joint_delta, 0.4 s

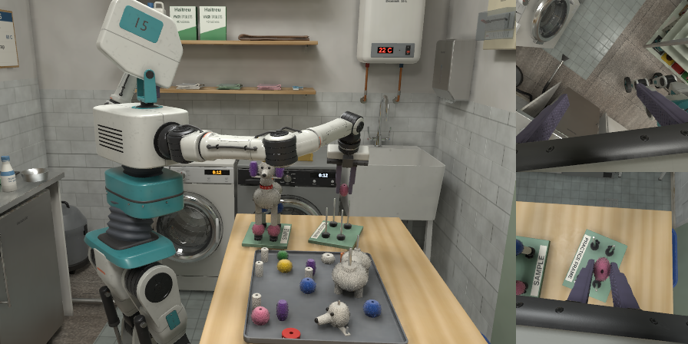R joints 101 74 -93 77 -75 80 -36, 525 -475 176, 29 25 -92, 63 -78 -2, 29. L joints 154 -6 113 75 27 99 120, 350 476 438, 0 0 -100, 0 -100 0, 128. Torso joints 393. Base. Camera -689 -1346 621, 66 71 -25, 73 -68 1

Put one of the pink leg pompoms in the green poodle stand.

R504308444328445539620497 L501501499495499505501500 T498 B500500500
